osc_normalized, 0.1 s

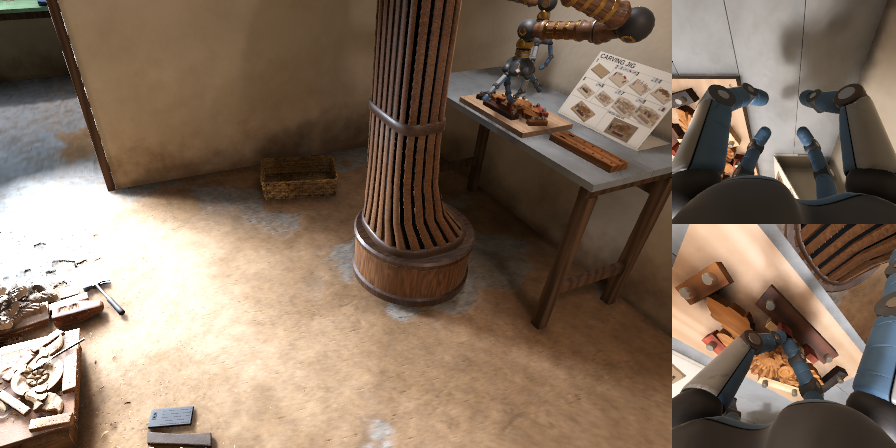R 386 -44 97, 0 1 -100, 0 100 1, 0, tips 0 -9 179, 146 0 158, 0 9 180, -147 0 157. L 687 194 142, 0 0 -100, 70 71 0, 67, tips 0 43 179, 43 0 179, 0 -44 179, -44 0 179. Base. Camera -1059 -1568 808, 31 75 -58, 93 -37 1

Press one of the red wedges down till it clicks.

[0.000, 0.000, 0.000, 0.000, 0.000, 0.000, 1.00, 0.000, 0.051, -0.030, -0.029, 0.000, 0.025, 0.000, -0.075, -0.043, 0.025, 0.000, 0.019, 0.000, 0.000, 0.000, 0.000, 0.000, 0.000, 0.31, 0.000, 0.000, 0.000, 0.000, 0.000, 0.000, 0.000, 0.000, 0.000, 0.000, 0.000, 0.000, 0.000, 0.000, 0.000]
